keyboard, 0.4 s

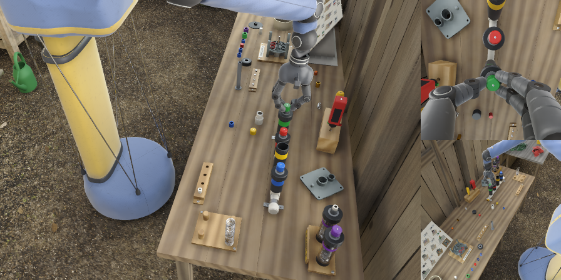R 280 806 996, -3 100 1, -98 -3 20, 14, tips 0 -18 176, 15 17 178, -15 19 178. Base. Camera 1019, 0 70 71, 100 0 0

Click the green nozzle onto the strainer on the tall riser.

> f1 z3 thumb 0 -7 2 index 0 7 2 middle 0 7 2
